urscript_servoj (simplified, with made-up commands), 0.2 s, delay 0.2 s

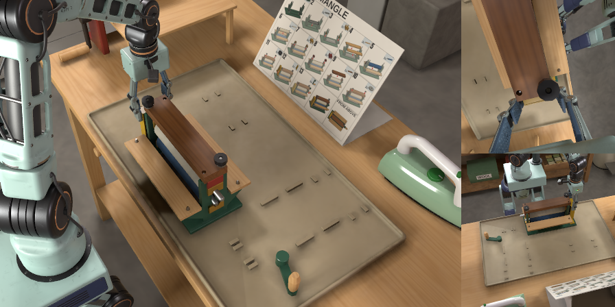R joints -48 17 -17 111 7 53 118, 392 243 154, 0 0 -100, -100 0 0, 67. Torso joints 370. Base. Camera -9 -695 1112, 37 55 -75, 83 -56 0
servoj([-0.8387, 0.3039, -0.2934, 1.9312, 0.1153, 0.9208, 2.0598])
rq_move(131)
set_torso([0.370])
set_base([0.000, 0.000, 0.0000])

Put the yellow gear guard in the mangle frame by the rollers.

rq_move(106)
